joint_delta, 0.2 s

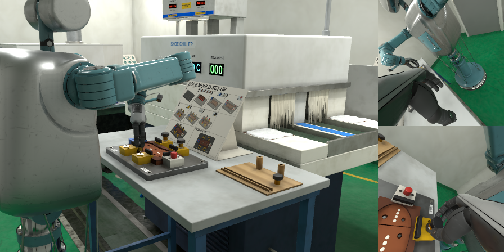R joints 106 5 -107 91 121 -103 -141, 362 -58 95, -1 0 -100, -72 -70 0, 23, tips 15 27 124, 25 66 125, 6 65 125. L joints 89 70 -74 77 122 -107 -101, 419 423 152, 0 0 -100, 43 90 0, 64, tips 15 -7 124, 21 -87 126, 4 -86 125. Torso joints 293. Base. Camera -454 -997 442, 74 64 -23, 66 -75 1

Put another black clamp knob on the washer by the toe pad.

R495500498500495503500485t502518495i498490497m499491497 L500500500500500500500501t500500500i500500500m500500500 B500500500
